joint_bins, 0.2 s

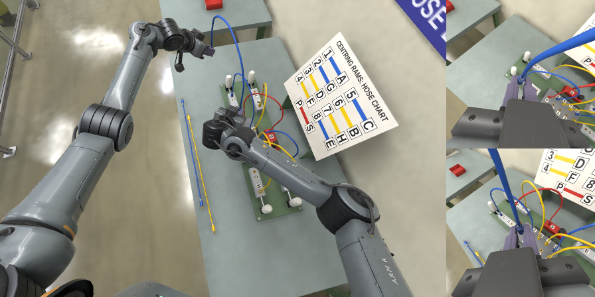R joints 55 3 -83 80 -11 -85 99, 597 75 333, 80 -15 -59, -17 -98 2, 14. L joints 59 16 -10 37 -51 -37 20, 802 252 378, 61 -35 -71, -50 -87 0, 14. Torso joints 645. Base. Camera 213 16 952, 35 11 -93, 29 -96 0

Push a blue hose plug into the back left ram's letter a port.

128 127 128 127 128 128 128 0 127 129 128 130 127 128 129 0 128 133 120 128
